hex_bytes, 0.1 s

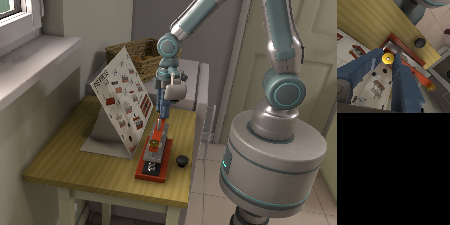R 46 568 1035, 2 100 -9, 29 -9 -95, 27. Base. Camera 710, 5 47 88, 99 -11 0

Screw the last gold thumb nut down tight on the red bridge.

7D67F68008077BDAC2CA7800800800
